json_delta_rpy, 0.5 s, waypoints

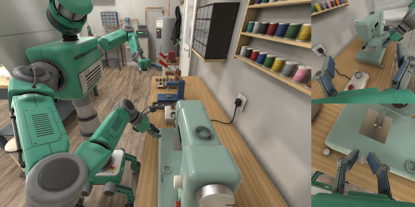R 447 -214 116, 66 11 -75, 16 -99 0, 21. L 416 105 333, 45 -88 -14, -89 -46 -2, 116. Camera 440 -730 605, 0 85 -52, 100 -1 -1

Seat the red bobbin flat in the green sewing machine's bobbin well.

{"right": {"position": {"x": 4.4, "y": -119.6, "z": -8.8}, "rotation": {"roll": 0.0, "pitch": -0.2, "yaw": -15.6}, "grip": 0.14}, "left": {"position": {"x": 0.1, "y": -0.8, "z": 0.0}, "rotation": {"roll": 0.0, "pitch": -0.1, "yaw": 0.0}}}
